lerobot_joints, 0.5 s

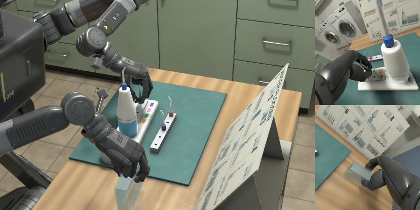R joints 114 44 -91 95 -104 69 -136, 603 -180 108, 0 0 -100, 98 19 0, 28, tips 15 23 124, 24 67 126, 7 67 126, -10 43 56, -22 42 51. L joints 125 35 -101 129 67 -97 123, 462 122 95, 17 -6 -98, -86 -49 -12, 3, tips 15 -38 124, 24 -54 125, 5 -57 125, -10 -43 56, -22 -42 51. Torso joints 181. Base. Camera 1083 -901 954, -39 70 -60, 89 45 -4
{"right_j1.pos": 113.6, "right_j2.pos": 44.1, "right_j3.pos": -91.4, "right_j4.pos": 95.3, "right_j5.pos": -104.3, "right_j6.pos": 69.4, "right_j7.pos": -136.1, "right_grip.pos": 29, "right_thumb_x.pos": 15.3, "right_thumb_y.pos": 23.5, "right_thumb_z.pos": 124.4, "right_index_x.pos": 23.7, "right_index_y.pos": 66.7, "right_index_z.pos": 125.7, "right_middle_x.pos": 6.6, "right_middle_y.pos": 66.8, "right_middle_z.pos": 125.7, "right_ring_x.pos": -10.1, "right_ring_y.pos": 43.3, "right_ring_z.pos": 55.6, "right_little_x.pos": -22.1, "right_little_y.pos": 42.2, "right_little_z.pos": 50.6, "left_j1.pos": 124.6, "left_j2.pos": 35.4, "left_j3.pos": -100.9, "left_j4.pos": 129.3, "left_j5.pos": 66.8, "left_j6.pos": -97.4, "left_j7.pos": 123.1, "left_grip.pos": 3, "left_thumb_x.pos": 15.4, "left_thumb_y.pos": -37.7, "left_thumb_z.pos": 123.9, "left_index_x.pos": 24.0, "left_index_y.pos": -54.3, "left_index_z.pos": 124.9, "left_middle_x.pos": 5.4, "left_middle_y.pos": -56.6, "left_middle_z.pos": 125.5, "left_ring_x.pos": -10.0, "left_ring_y.pos": -43.1, "left_ring_z.pos": 55.8, "left_little_x.pos": -21.8, "left_little_y.pos": -41.6, "left_little_z.pos": 50.7, "t1.pos": 180.7, "forward.pos": 0.0, "left.pos": 0.0, "turn_left.pos": 0.0}

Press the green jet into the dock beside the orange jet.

{"right_j1.pos": 113.6, "right_j2.pos": 44.1, "right_j3.pos": -91.4, "right_j4.pos": 95.4, "right_j5.pos": -104.2, "right_j6.pos": 69.4, "right_j7.pos": -136.2, "right_grip.pos": 14, "right_thumb_x.pos": 16.2, "right_thumb_y.pos": 38.5, "right_thumb_z.pos": 121.2, "right_index_x.pos": 22.1, "right_index_y.pos": 59.7, "right_index_z.pos": 124.1, "right_middle_x.pos": 5.8, "right_middle_y.pos": 59.2, "right_middle_z.pos": 122.7, "right_ring_x.pos": -10.4, "right_ring_y.pos": 42.7, "right_ring_z.pos": 55.6, "right_little_x.pos": -21.7, "right_little_y.pos": 42.2, "right_little_z.pos": 50.6, "left_j1.pos": 128.7, "left_j2.pos": 27.8, "left_j3.pos": -106.0, "left_j4.pos": 127.2, "left_j5.pos": 74.2, "left_j6.pos": -101.3, "left_j7.pos": 136.8, "left_grip.pos": 0, "left_thumb_x.pos": 16.9, "left_thumb_y.pos": -58.9, "left_thumb_z.pos": 115.5, "left_index_x.pos": 21.7, "left_index_y.pos": -44.1, "left_index_z.pos": 120.5, "left_middle_x.pos": 5.3, "left_middle_y.pos": -44.0, "left_middle_z.pos": 119.0, "left_ring_x.pos": -10.3, "left_ring_y.pos": -42.6, "left_ring_z.pos": 55.8, "left_little_x.pos": -21.4, "left_little_y.pos": -41.6, "left_little_z.pos": 50.6, "t1.pos": 180.5, "forward.pos": 0.1, "left.pos": 0.1, "turn_left.pos": 0.0}
